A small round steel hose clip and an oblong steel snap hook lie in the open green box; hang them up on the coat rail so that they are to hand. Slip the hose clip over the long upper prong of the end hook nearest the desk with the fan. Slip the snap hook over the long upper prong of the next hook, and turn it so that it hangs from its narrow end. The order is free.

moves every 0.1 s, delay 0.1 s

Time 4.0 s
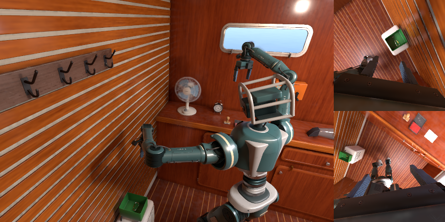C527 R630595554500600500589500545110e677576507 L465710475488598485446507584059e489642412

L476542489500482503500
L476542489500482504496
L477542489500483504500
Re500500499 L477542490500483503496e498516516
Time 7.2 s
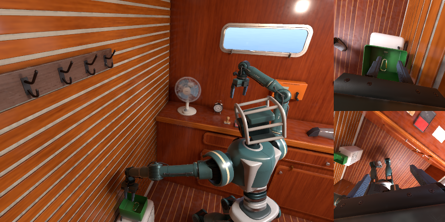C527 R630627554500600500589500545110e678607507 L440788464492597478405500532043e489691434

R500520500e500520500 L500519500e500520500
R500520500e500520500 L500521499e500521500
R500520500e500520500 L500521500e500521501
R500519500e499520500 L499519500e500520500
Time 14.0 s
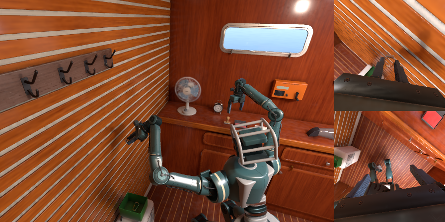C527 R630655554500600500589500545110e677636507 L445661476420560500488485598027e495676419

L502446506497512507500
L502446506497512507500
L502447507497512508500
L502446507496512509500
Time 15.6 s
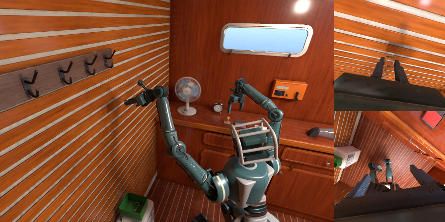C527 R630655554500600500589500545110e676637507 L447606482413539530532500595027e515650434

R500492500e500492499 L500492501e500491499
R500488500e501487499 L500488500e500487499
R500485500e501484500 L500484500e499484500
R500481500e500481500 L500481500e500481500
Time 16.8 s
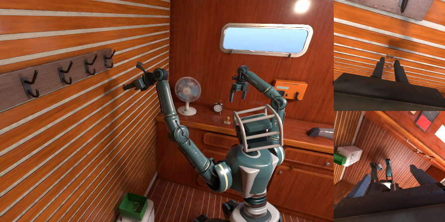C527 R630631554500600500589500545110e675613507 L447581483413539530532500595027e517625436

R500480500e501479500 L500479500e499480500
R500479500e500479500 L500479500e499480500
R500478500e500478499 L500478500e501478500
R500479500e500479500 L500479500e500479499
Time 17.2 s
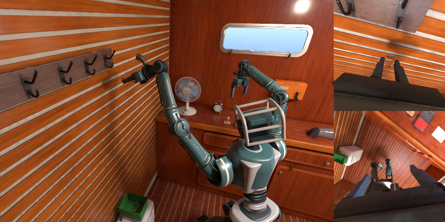C527 R630621554500600500589500545110e675604507 L447572483413539530532500595027e517616436

R500480500e501480501 L500480500e499480498
R500480500e500479500 L500480500e500480500
R500480500e500479500 L500479500e500480500
R500478500e500479499 L500478500e501479501
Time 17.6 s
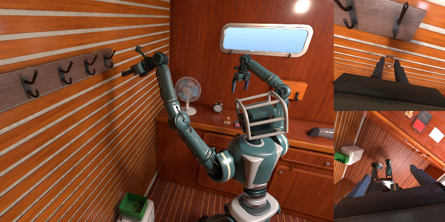C527 R630612554500600500589500545110e675595507 L447563483413539530532500595027e517607436

R500478500e500479499 L500478500e501478501
R500479500e501479501 L500480500e499480499
R500480500e500479500 L500480500e499480498
R500480500e499479500 L500479500e500479500
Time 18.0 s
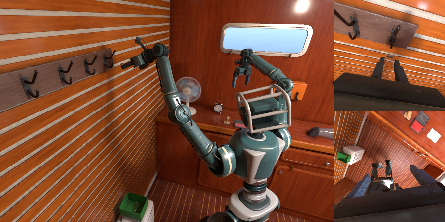C527 R630603554500600500589500545110e675586507 L447554483413539530532500595027e517597436

R500479500e500479500 L500479500e500479500
R500479500e500479500 L500479500e500479501
R500480500e501480501 L500480500e499480499
R500480500e501480501 L500480500e499480499
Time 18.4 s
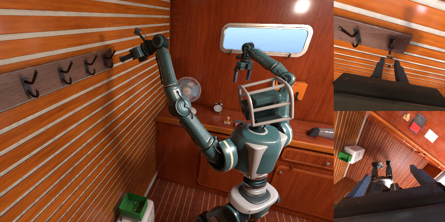C527 R630594554500600500589500545110e675577507 L447545483413539530532500595027e517588436

R500480500e500479500 L500479500e500479500
R500479500e499479499 L500478500e501479501
R500479500e500479500 L500480500e499480499
R500481500e503480502 L500482500e497481497
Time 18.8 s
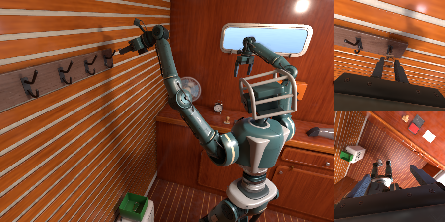C527 R630585554500600500589500545110e675567507 L447536483413539530532500595027e517579436

R500484500e504480501 L500484500e494483495
R500488500e504483500 L500487500e494487495
R500492500e502489500 L500492500e497492497
R500496500 L500496500e500496500
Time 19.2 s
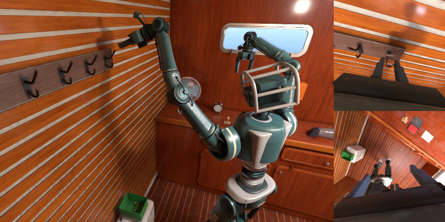C527 R630579554500600500589500545110e677560507 L447530483413539530532500595027e515574434

R500498500
hold
hold
L498501501
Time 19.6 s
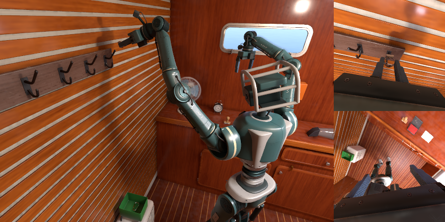C527 R630579554500600500589500545110e677560507 L447530483413539530532500595027e515573434

L494502502
L489503504
L487503505
L486505506
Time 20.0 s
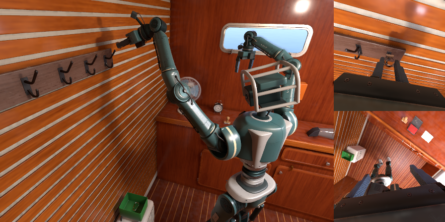C527 R630579554500600500589500545110e677560507 L443531484413539530532500595027e515573436

L486507505499500500500
L487508504
L490508504
L491509503
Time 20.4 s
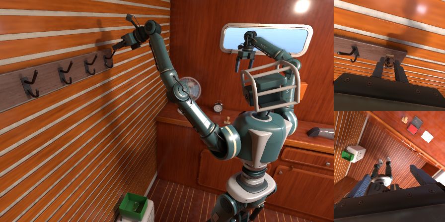C527 R630579554500600500589500545110e677560507 L438534486413540529532501595027e514575439

L492510502
L490511502
L490511503501500502500
L491511504502500504500
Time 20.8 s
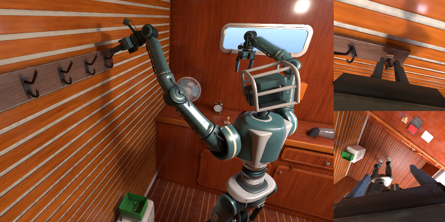C527 R630579554500600500589500545110e677560507 L434539487412538529532500595027e510578436

L490512503502500506500
L489512503502500508500
L490511503503500509500
L491509503504500510500
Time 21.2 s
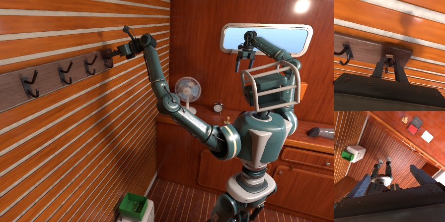C527 R630579554500600500589500545110e677560507 L431544489409527531532500595027e502587429

L491508503504500511500
L492507503504500512500
L493506502504500512500
L495504501503500510500
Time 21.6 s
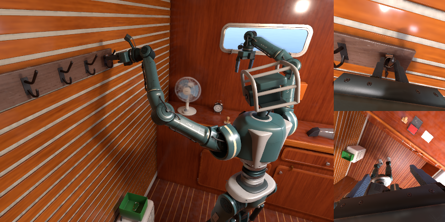C527 R630579554500600500589500545110e677560507 L428546490406508532532500595027e497595422

L496504501502500508500
L496504502501500505500
L496504502501500503500
hold
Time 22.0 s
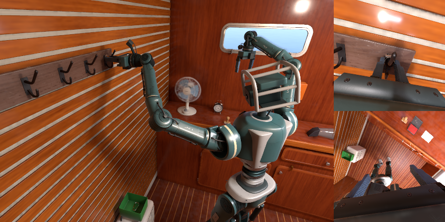C527 R630579554500600500589500545110e677560507 L427547490405498532532500595027e495599420

hold
hold
L500500500500500499524
hold
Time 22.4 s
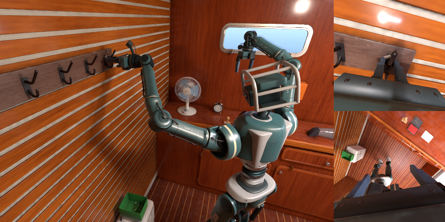C527 R630579554500600500589500545110e677560507 L427548490405498532532500595030e495599420

hold
hold
L501500499
L504500498
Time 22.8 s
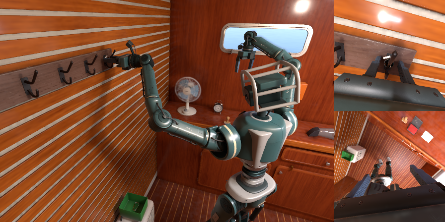C527 R630579554500600500589500545110e677560507 L427548490405499532532500595048e495599420

L509500497
L517500494
L524500492
L528500491
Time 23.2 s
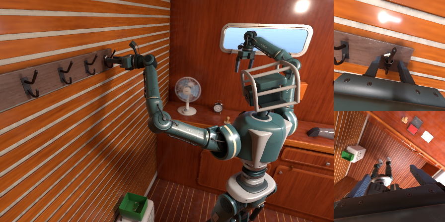C527 R630579554500600500589500545110e677560507 L434548488405498532532500595048e495601417

L526500491
L520500493
L512500496
L506500498
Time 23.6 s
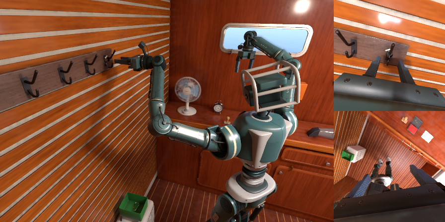C527 R630579554500600500589500545110e677560507 L443548484405498532532500595048e495602414

hold
hold
hold
L500506500500499499500
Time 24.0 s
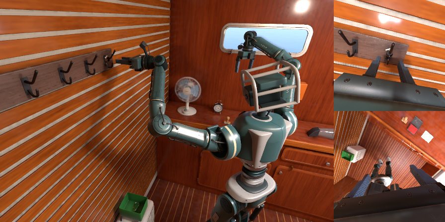C527 R630579554500600500589500545110e677560507 L443548484405498532532500595048e495602414

L499515499501497497500
L498527498503495494500
L498538496504494492500
L499548495505492490500
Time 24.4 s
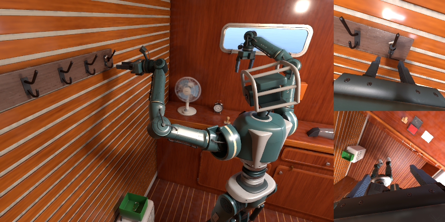C527 R630579554500600500589500545110e677560507 L443559483404505526526494596048e494605412

L499555494506490488500e497513494
L499558494506489487500
L499557494506490487500
L499557495506490487500
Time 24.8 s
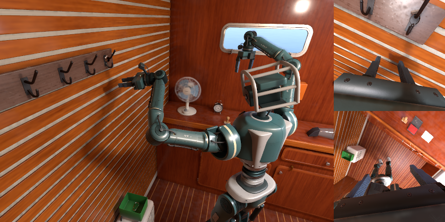C527 R630579554500600500589500545110e676560507 L442583481403521513509481598048e492612410

L499557494506490488500
L499557495506490488500
L500557495506490487500
L500558495506490487500
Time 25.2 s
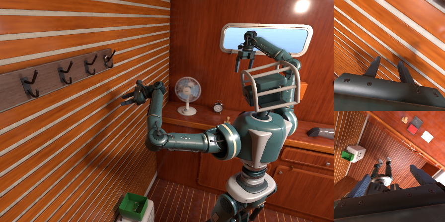C527 R630579554500600500589500545110e676560507 L442609479408539502490472596048e491618409

L500557494506490487500e499509498
L500557495506490488500e500506496
L501557495506490488500
L501556495506490487500
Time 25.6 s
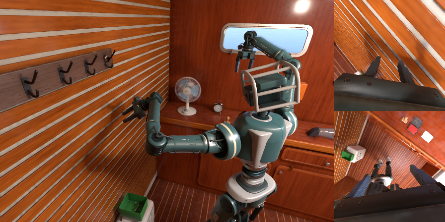C527 R630579554500600500589500545110e677560507 L442634477417555493470467590048e491622408

L501557495506490487500
L501557496507490487500
L501557496507490488500
L501556496506490488500
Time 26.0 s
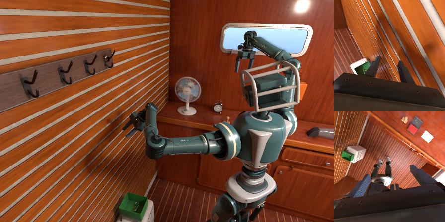C527 R630579554500600500589500545110e676560507 L442659475431571487451466580048e490626408

L501556496506490487500
L502555496507491488500
L502556496507491488500
L501556496506490488500e499502507
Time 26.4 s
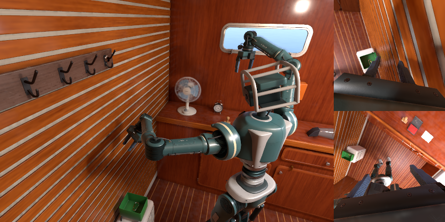C527 R630579554500600500589500545110e676560507 L442684473448584486433470568048e490629409

L501555497506490488500
L502554498507491488500
L502555497507491487500
L502555497507490487500
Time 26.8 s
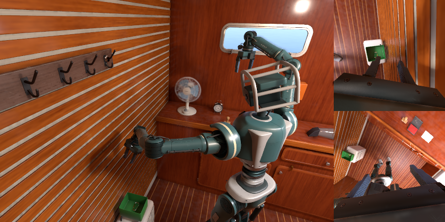C527 R630579554500600500589500545110e676560507 L443708472467594488419479555048e489631414

L502555498507490488500
L502554498507491488500
L502553498507491488500e499516524
L501548499506492489500
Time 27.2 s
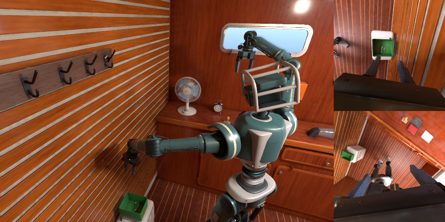C527 R630579554500600500589500545110e676560507 L444733471488599494409491540048e488637424

L501542500506493491500
L502533499505494493500
L501522499503496495500
L501511500502498497500
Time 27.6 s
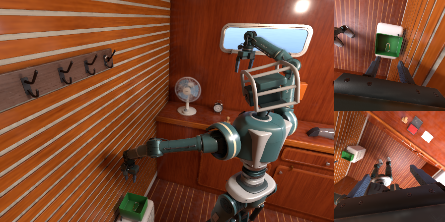C527 R630579554500600500589500545110e677560507 L444748470499600499405500532048e489647431

hold
hold
hold
R500501500 L499501500
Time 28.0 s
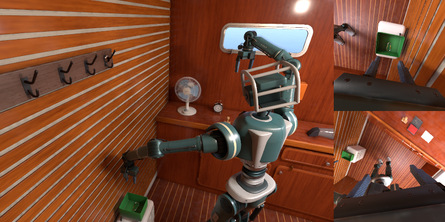C527 R630579554500600500589500545110e677560507 L445749470500600500405500531048e489648431

R500504500e500504500 L499504500e500504501
R500508500e500509500 L500508500e500508500
R500513500e499513500 L501513500e500513500
R500517500e499517500 L500517500e500517500
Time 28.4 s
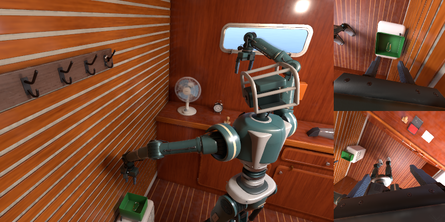C527 R630583554500600500589500545110e677564507 L444752470500600500405500531048e489651432

R500520500e500520500 L500521500e500521501
R500524500e502521500 L500524500e501523502
R500526500e504521500 L500526500e501525503
R500523500e502521500 L500523500e501523502
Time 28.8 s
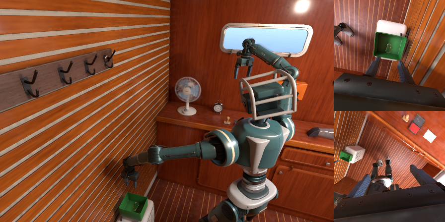C527 R630593554500600500589500545110e678573507 L444763470500600500405500531048e490661432

R500520500e500520500 L500520501e500520500
R500520500e500520500 L500519500e500520499
R500521500e500520500 L500520500e500520500
R500520500e499521500 L500520499e500520500
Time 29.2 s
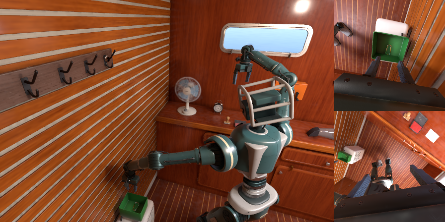C527 R630602554500600500589500545110e678581507 L445772470500600500405500531048e490670432

R500520500e499521500 L500520500e500521500
R500519500e499521500 L499519500e500520499
R500521500e500521500 L500521500e500521500
R500522500e501521500 L500522500e500522501
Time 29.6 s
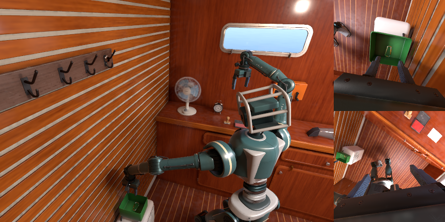C527 R630611554500600500589500545110e678591507 L444780470500600500405500531048e490679432

R500521500e500521500 L500521500e500521501
R500520500e500521500 L500520500e500521500
R500520500e499521500 L500520500e500521499
R500521500e500521500 L500521500e500521500
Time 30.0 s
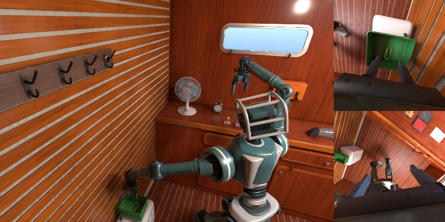C527 R630620554500600500589500545110e678600507 L444790470500600500405500531048e490688432

R500522500e500521500 L500521500e500521501
R500521500e500521500 L500521500e500521501
R500520500e500521500 L500521500e500521500
R500520500e499521500 L500520500e500521500
